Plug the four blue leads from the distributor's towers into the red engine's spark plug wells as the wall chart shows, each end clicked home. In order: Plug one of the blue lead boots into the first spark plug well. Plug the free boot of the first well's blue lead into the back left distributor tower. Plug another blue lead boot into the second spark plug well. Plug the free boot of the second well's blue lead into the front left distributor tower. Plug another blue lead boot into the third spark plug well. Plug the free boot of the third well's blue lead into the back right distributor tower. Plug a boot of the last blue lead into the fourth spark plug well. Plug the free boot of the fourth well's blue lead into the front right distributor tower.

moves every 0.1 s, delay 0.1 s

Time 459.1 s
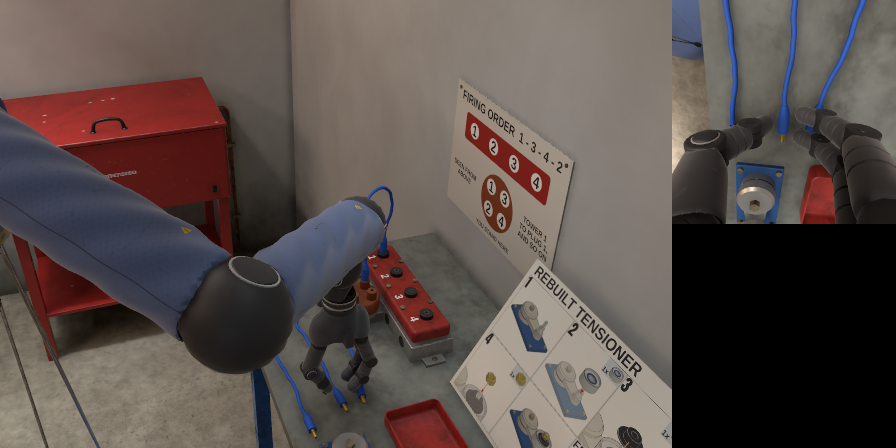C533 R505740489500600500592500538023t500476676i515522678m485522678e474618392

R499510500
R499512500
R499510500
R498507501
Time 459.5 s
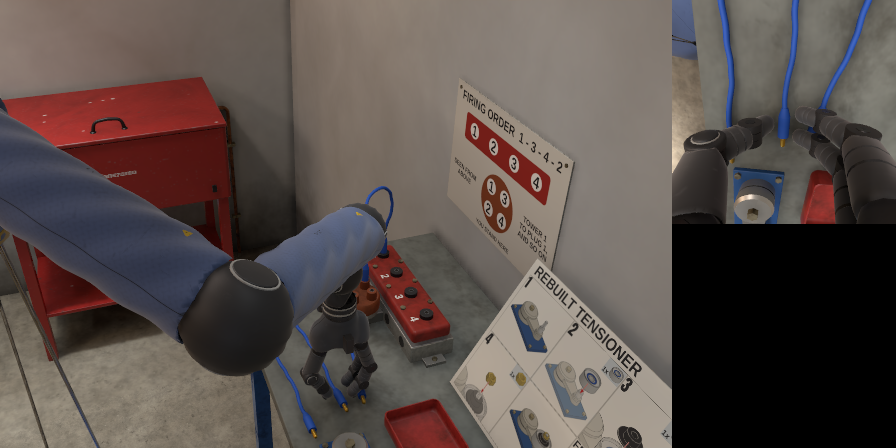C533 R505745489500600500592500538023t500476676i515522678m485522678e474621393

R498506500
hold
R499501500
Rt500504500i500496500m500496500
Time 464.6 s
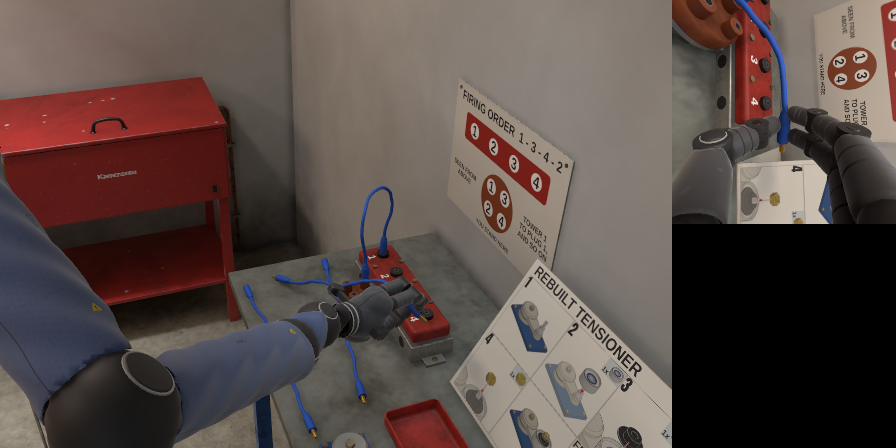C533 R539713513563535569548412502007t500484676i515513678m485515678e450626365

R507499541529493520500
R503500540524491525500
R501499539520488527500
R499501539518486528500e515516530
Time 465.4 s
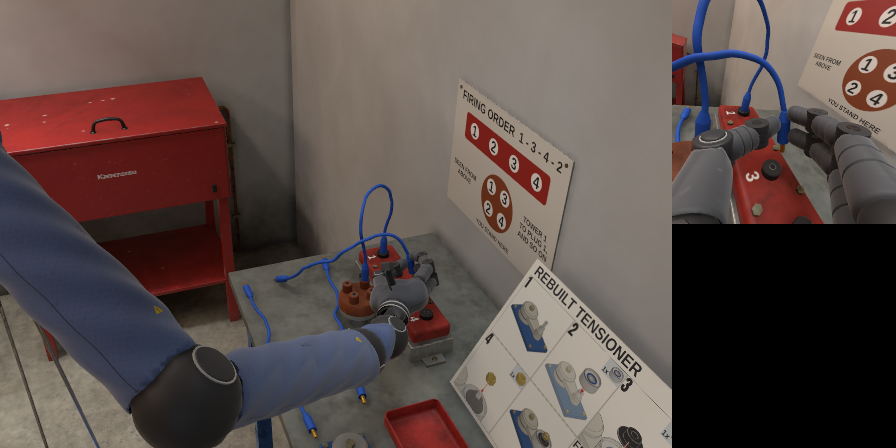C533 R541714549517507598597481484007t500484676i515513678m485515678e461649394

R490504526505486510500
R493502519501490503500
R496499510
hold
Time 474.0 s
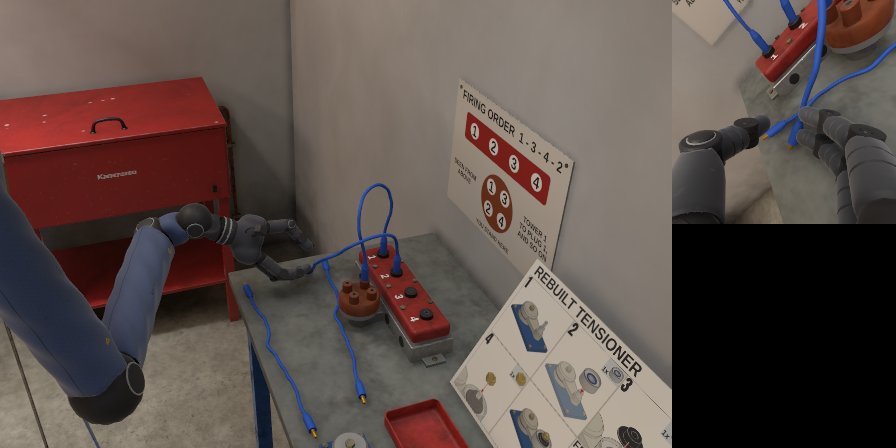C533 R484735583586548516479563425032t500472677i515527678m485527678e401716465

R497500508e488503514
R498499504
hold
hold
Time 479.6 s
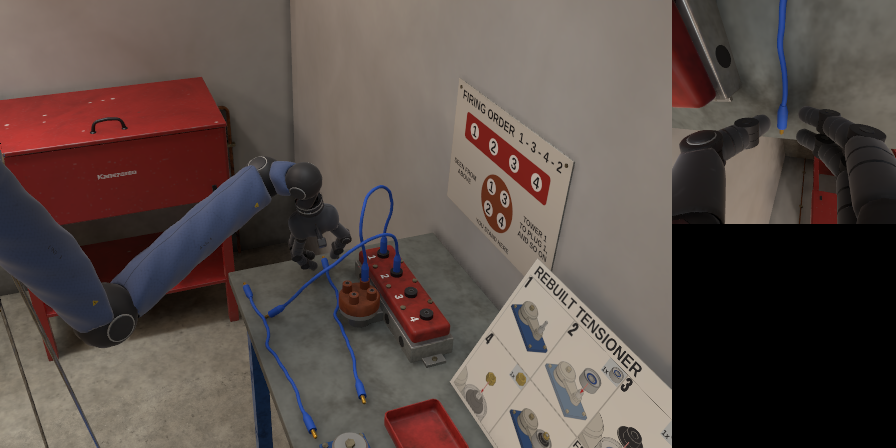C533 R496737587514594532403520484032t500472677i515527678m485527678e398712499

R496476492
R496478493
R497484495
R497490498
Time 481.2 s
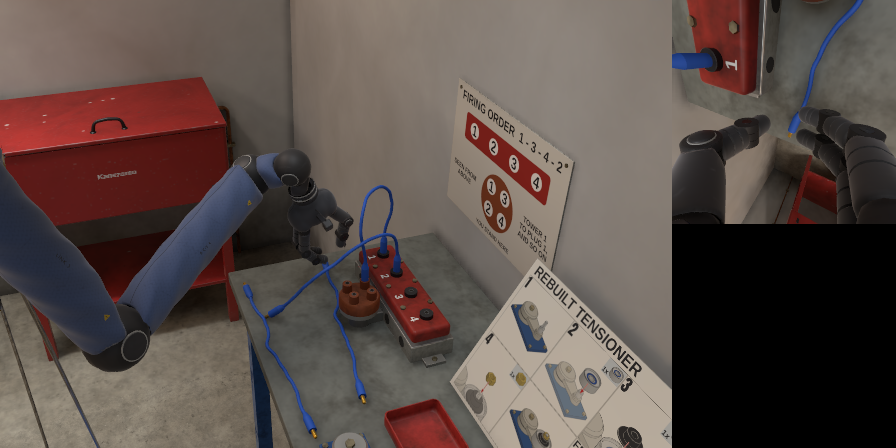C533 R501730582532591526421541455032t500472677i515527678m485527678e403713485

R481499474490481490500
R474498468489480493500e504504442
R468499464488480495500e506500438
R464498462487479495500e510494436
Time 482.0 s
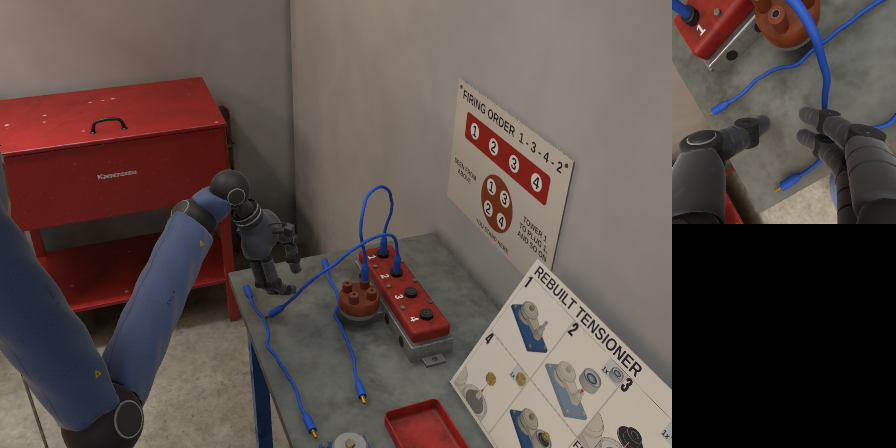C533 R475730552542590515473528408032t500472677i515527678m485527678e415706428

R472498473492483493500
R480498481495488495500
R486498489497492497500
R492498496
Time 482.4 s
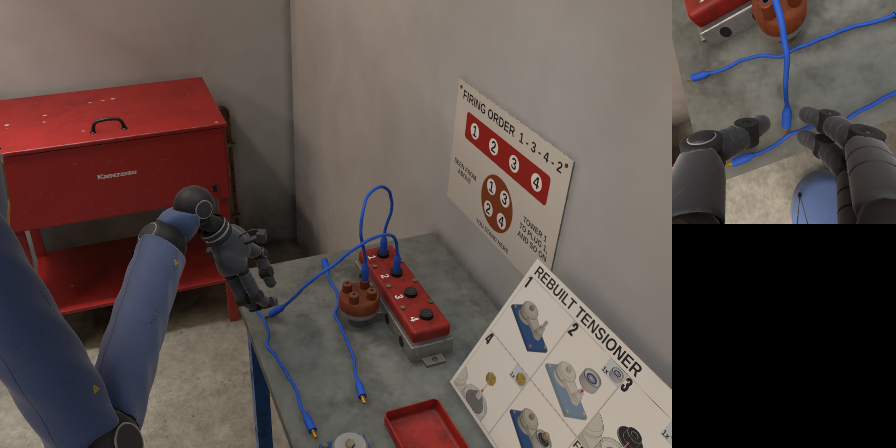C533 R467730543547587516493521402032t500472677i515527678m485527678e420698412

R496498500
hold
hold
R502506502
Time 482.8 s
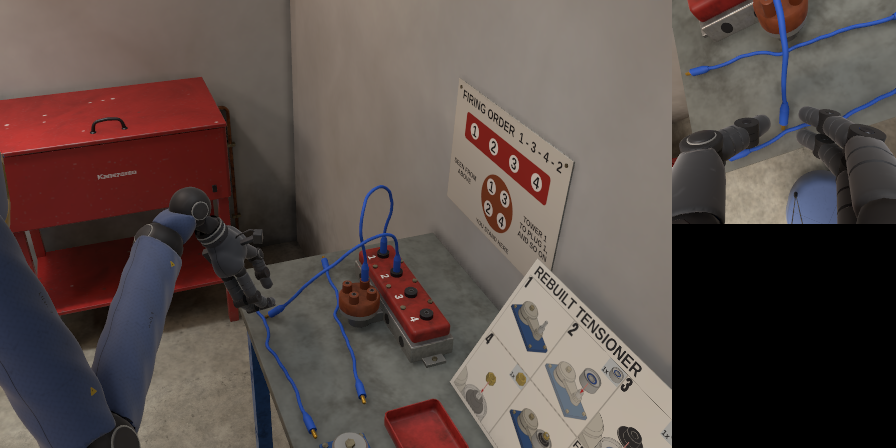C533 R466730543547587516494521402032t500472677i515527678m485527678e419698412

R506514503
R508519504
R509520504500500500500t500505500i500496500m500496500
R508518503t500506500i500495500
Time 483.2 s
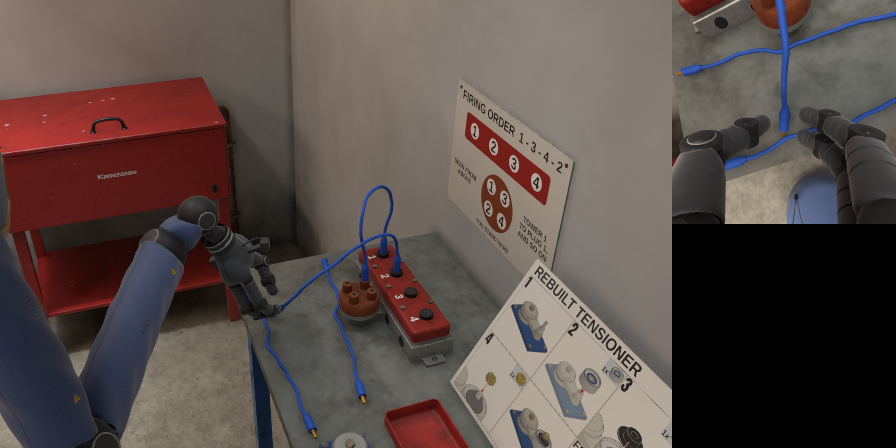C533 R470737544546588516494521402030t500473677i515526678m485526678e406706417

R506514503i500495500m500496500
R503507502t500506500i500495500m500496500
Rt500506500i500495500m500496500
Rt500506500i500495500m500496500
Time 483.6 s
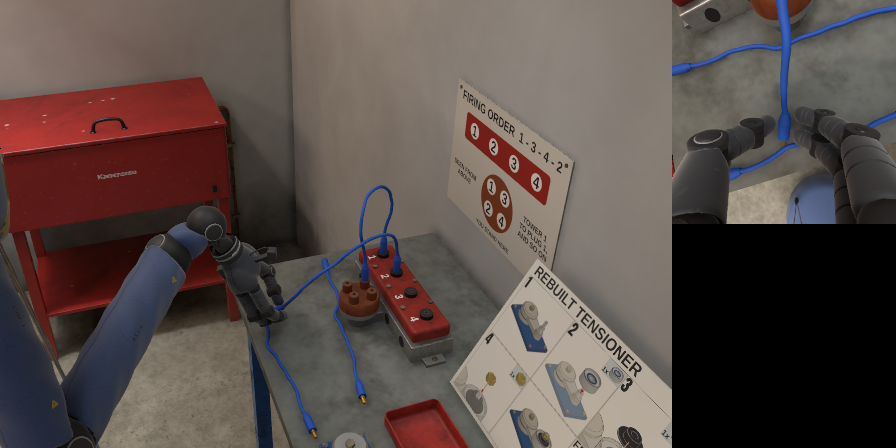C533 R472742545546587516494521402017t500481677i515520678m485521678e400710420

Rt500506500i500495500m500496500
Rt500506500i500495500m500496500
Rt500500499i500499499m500495500
Rt500504498i500497498m500498499
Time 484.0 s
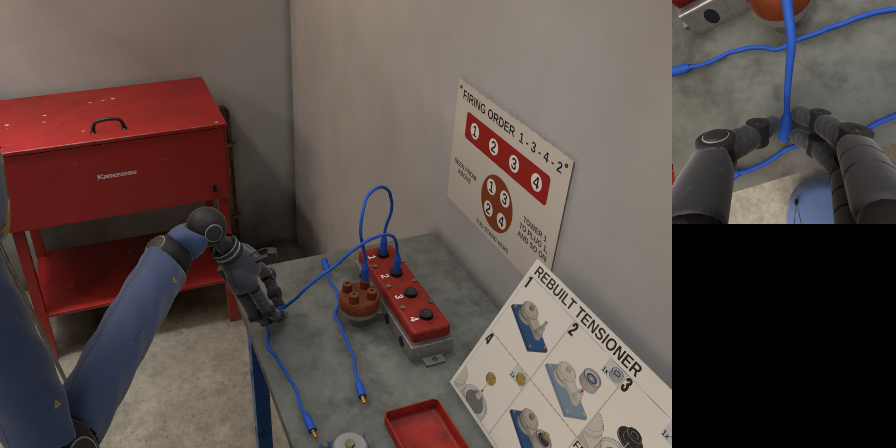C533 R472742545546587516494521402011t500484678i515517679m485518678e401709419

R499497501t500510496i500493497m500494498
R499491501t500516493i500489496m500491496
R499484501t500516493i500489496m500490496
R499481500i500488496
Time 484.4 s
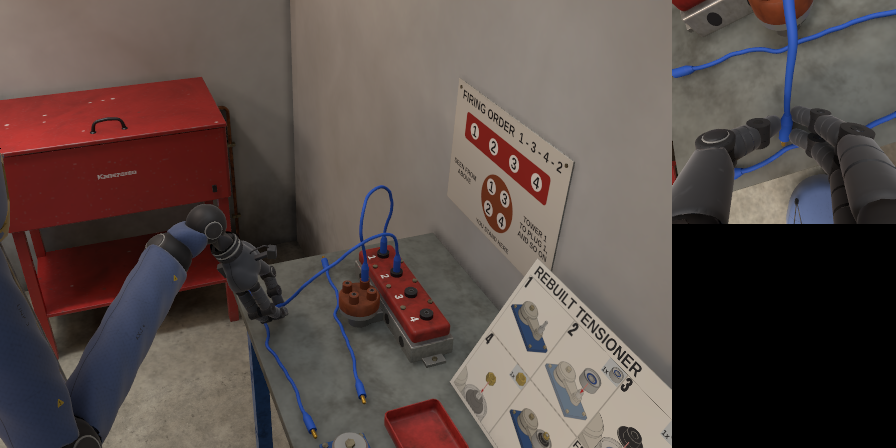C533 R472739545546587516494521402008t500486676i515516678m485518678e402709419

R498483501
R498489501m500490496
hold
hold
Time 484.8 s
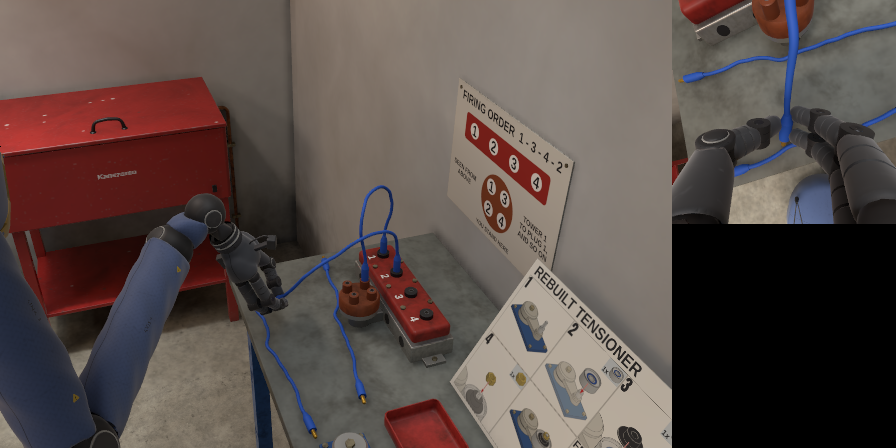C533 R472734544546587516494521402008t500486676i515516678m485517678e409705417

hold
R498489501
R498481500500499499500
R500481498499495496500
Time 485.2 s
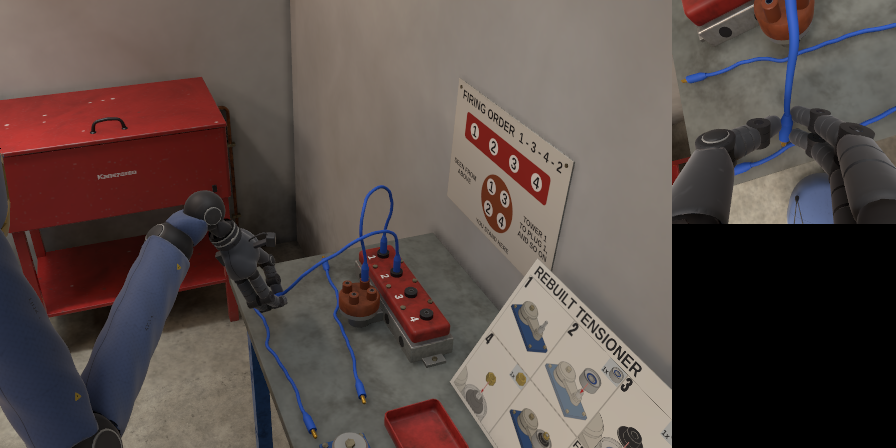C533 R472731545546587516494521402008t500486676i515516678m485517678e411705417

R500487496498490494500
R500492494497485490500
R501498493497483487500
R509495495498483483500
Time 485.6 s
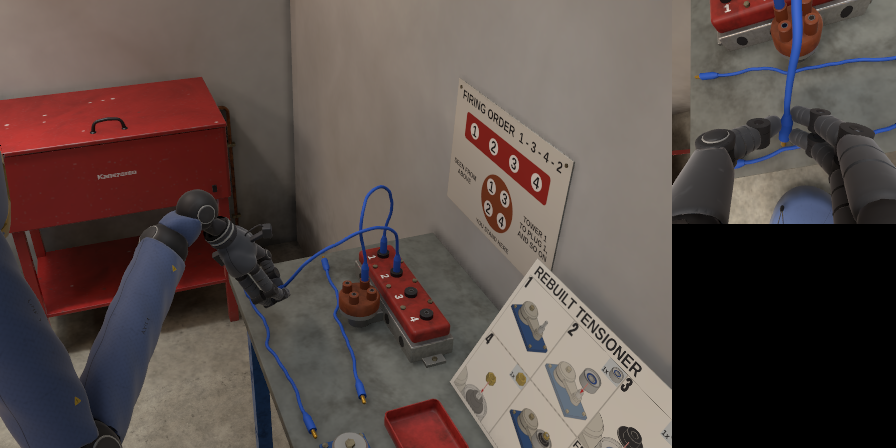C533 R474727542554581522516516403008t500486676i515516678m485517678e411700408

R518488499500484479500
R530479503501486476500e520476474
R538473507502489474500e517482484
R540471508503491474500e516484488
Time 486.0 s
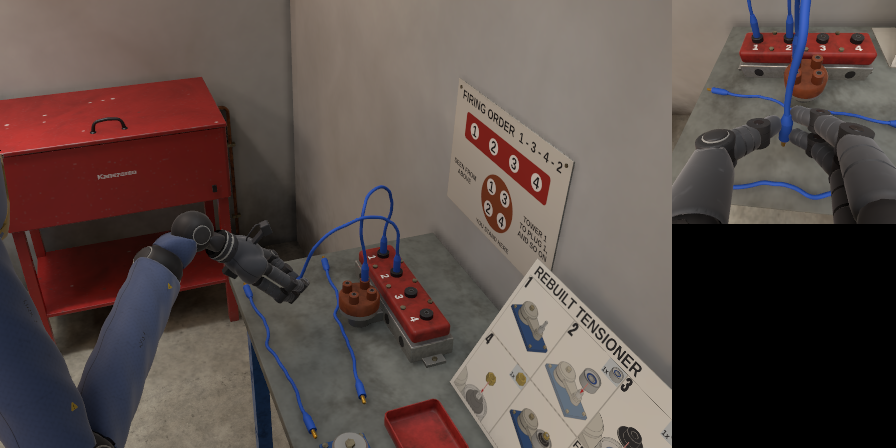C533 R487719542572560535539506408008t500486676i515516678m485517678e418692399

R539471508504493475500e515485488
R533480508504494480500
R529491508503496486500
R523501508502498492500
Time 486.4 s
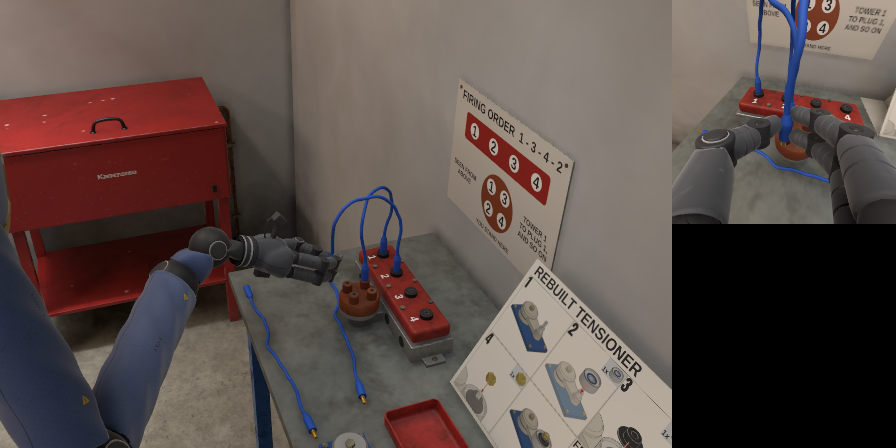C533 R503711546583536543547496412008t500486676i515516678m485517678e423688396

R515508508
R508507506
hold
hold
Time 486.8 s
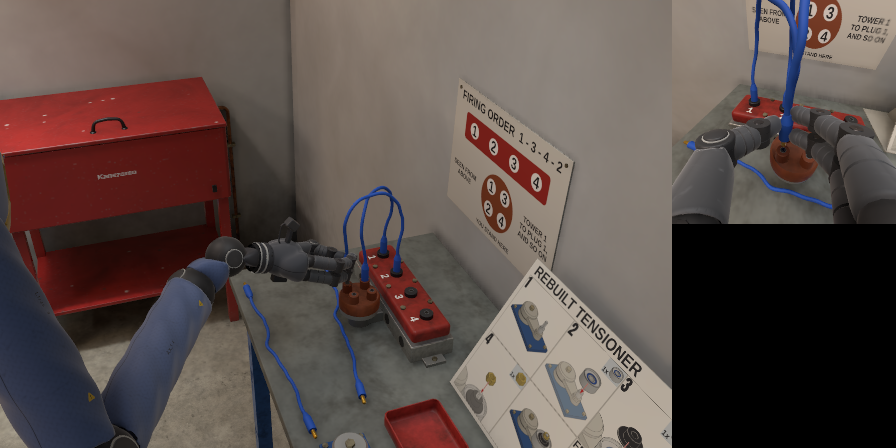C533 R507714548583534544548496412008t500486676i515516678m485517678e424689398

hold
R500505501500499500500e505495496
R501511501499499501500t500518492i500486495m500487495e504495496
R500512501t500519491i500485494e501497498
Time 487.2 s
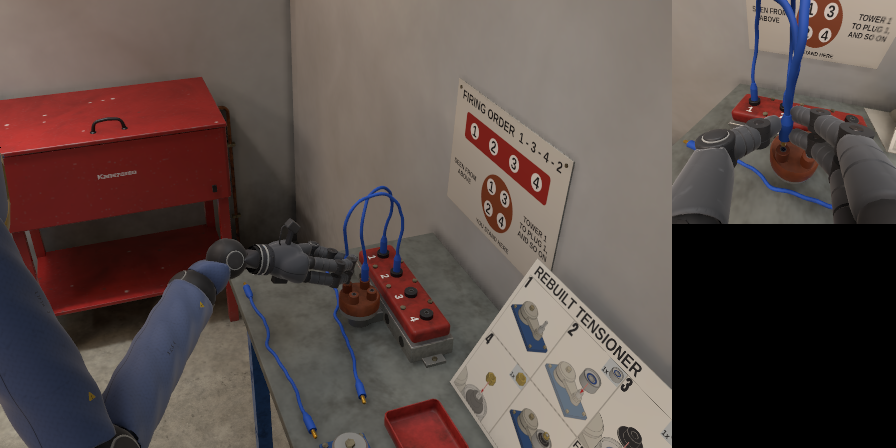C533 R508716548583534544548496413008t500486676i515516678m485517678e425688398

R499510500e499499499
R498510500e499500499
R498512500
R499513501
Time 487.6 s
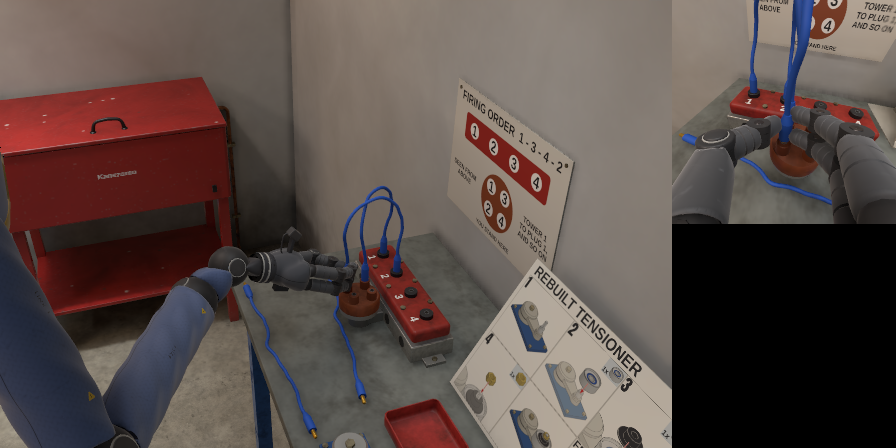C533 R508720548583534544548496413008t500486676i515516678m485517678e424688398

R499513500
R499511500
hold
hold
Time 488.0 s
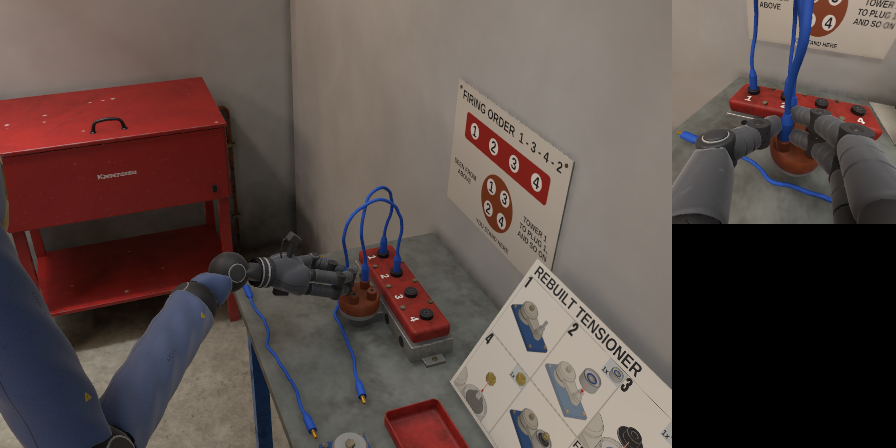C533 R508722548583534545548496413007t500487676i515516678m485517678e423689398

R499503500
R499498500t500518492
R499497501t500512494i500489496m500490496
Rt500501498i500497499m500497499
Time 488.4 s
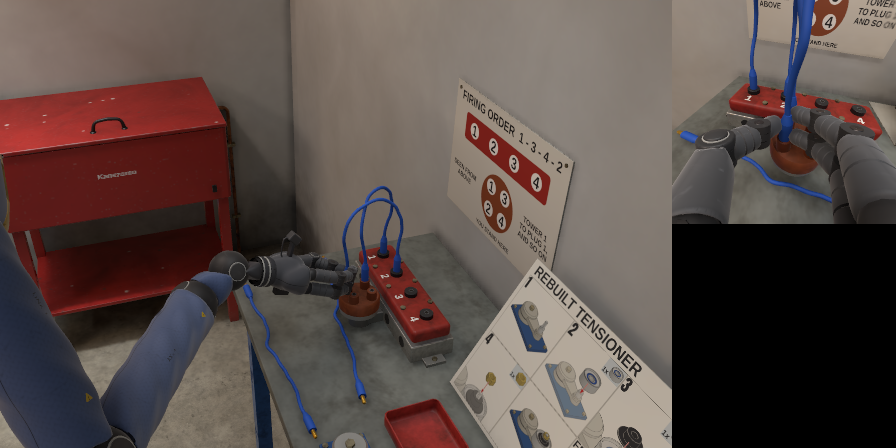C533 R508722548583535544549496413008t500486676i515516678m485517678e423689398

Rt500494500i500503500m500502500
Rt500493501
R498498501t500493501i500504500
R497498500t500494501i500505501m500504501
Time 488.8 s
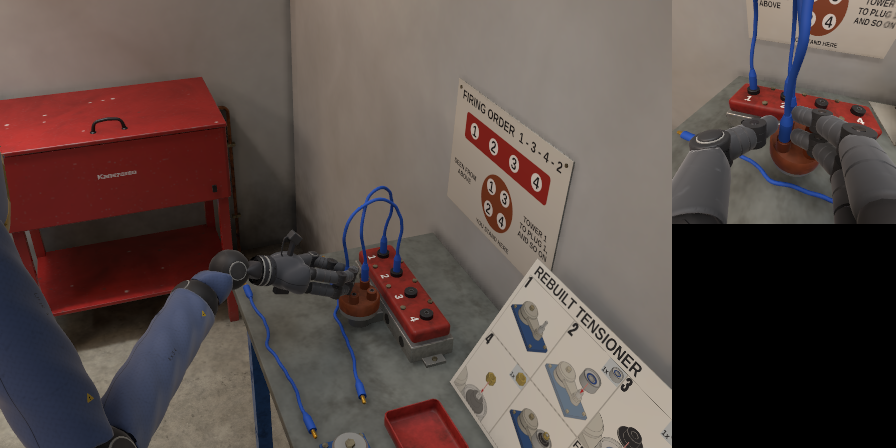C533 R508721548583535544548496413017t500479676i515519678m485520678e423689398

R490494496t500497500i500503500
R483490491i500502500e497494487
R477486486500499500500m500501500e497489480
R477485484500496500500e496484472
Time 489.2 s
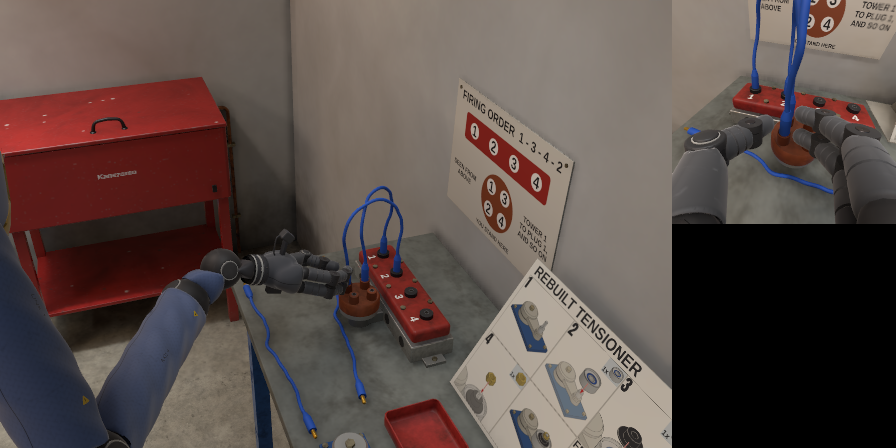C533 R502718544582535545549496413023t500477677i515522678m485523679e422687394

R489492484500489499500e502469458
R503502486501483499500
R512509485501478500500
R516512485500475501500m500499500
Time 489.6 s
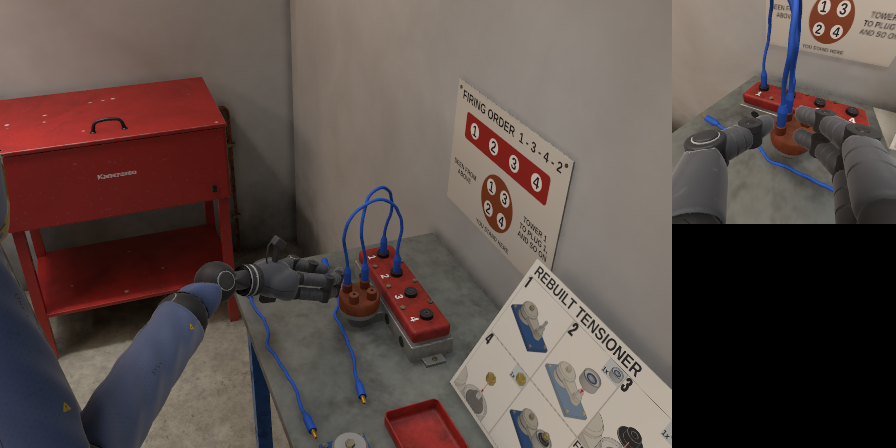C533 R501718538572533561566496425023t500477676i515522678m485523678e426671377

R519513484499472501500
R520513483500470501500
R521513481500469502500e525455487
R522513480499468502500e528464498
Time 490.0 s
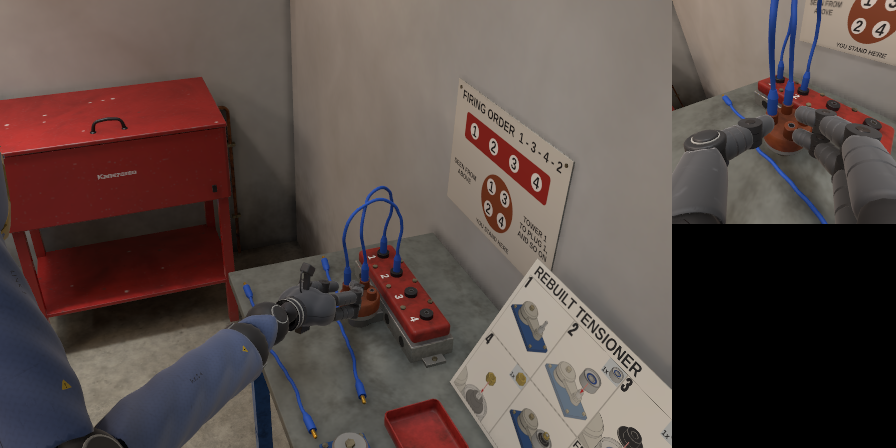C533 R508723533546533582588495453023t500477676i515522678m485522678e433654368

R521512481497470502500
R520511480494473502500
R517507480491476502500
R513505479486480501500
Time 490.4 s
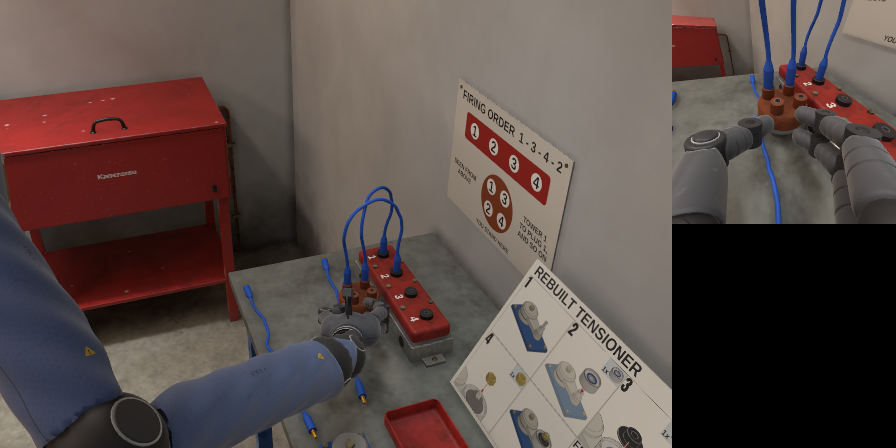C533 R516730524505540591600496496023t500477676i515522678m485522678e446641370

R510503478481483500500
R505500477476487499500
R502497476471492498500
R498496476469496497500e525471514
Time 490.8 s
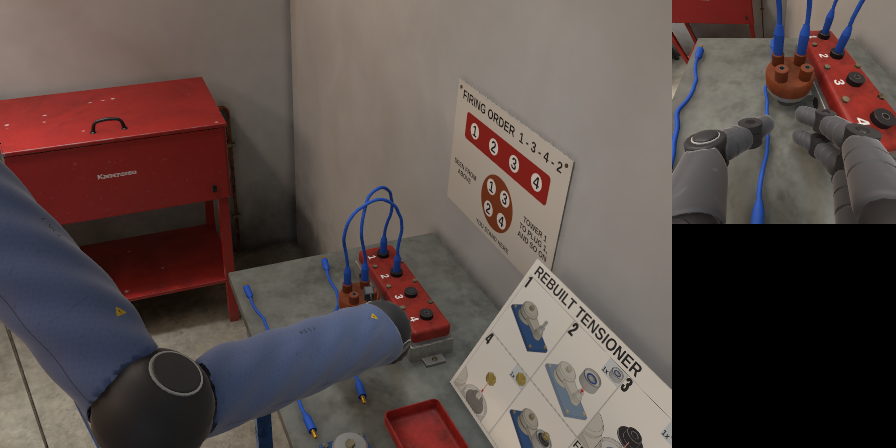C533 R518732513491567574599497515023t500477676i515522678m485522678e457630375

R496496478468498496500
R496495479468499496500
R495496479468500496500
R496496480468500495500
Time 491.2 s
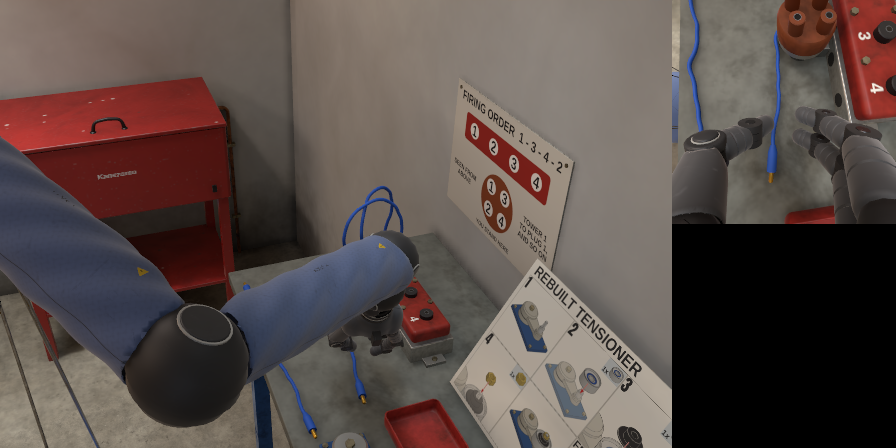C533 R517731504494590543599499517023t500477676i515522678m485522678e463623379

R496497481469499495500
R497503485475499496500e528492541
R497511490481500498500e524490536
R498516494488500499500e518492528
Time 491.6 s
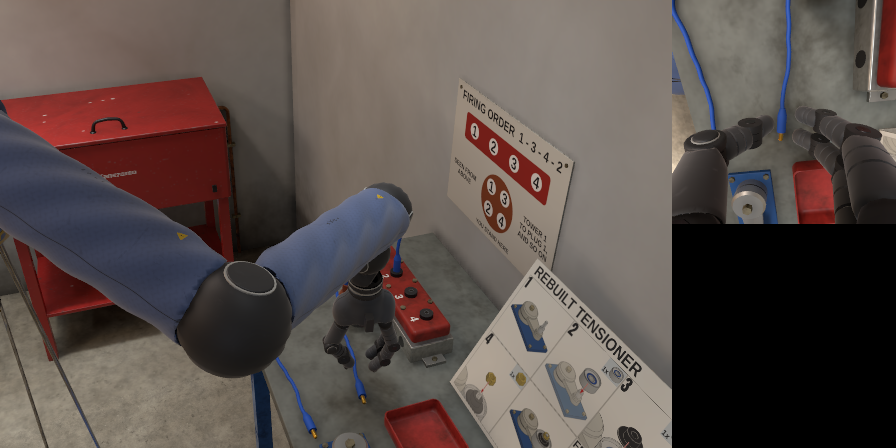C533 R515734495499600505599500517023t500477676i515522678m485522678e476619395

R499517498e509499517
R500511499e503503508
Re501502504
hold
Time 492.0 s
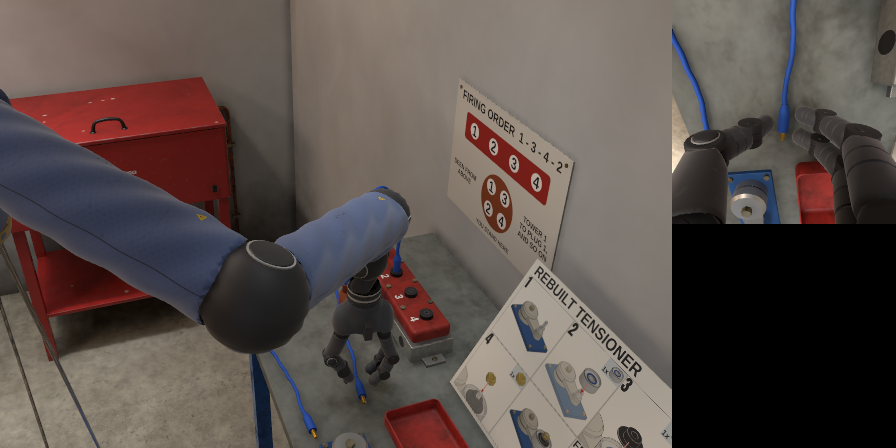C533 R515740494499600500599501517023t500477676i515522678m485522678e478618400

hold
R498505501
R499510501
R499512501
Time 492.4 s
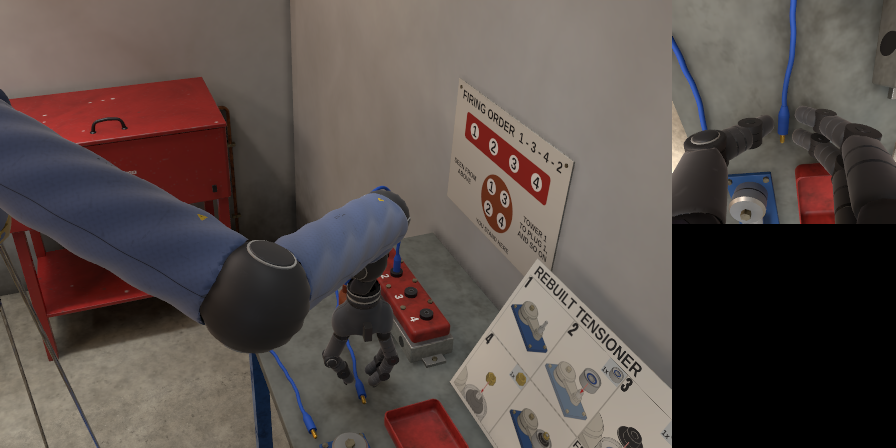C533 R515742495499600500598501517023t500477676i515522678m485522678e478619400

R499510500500500499500
R498508500
R498506500
hold
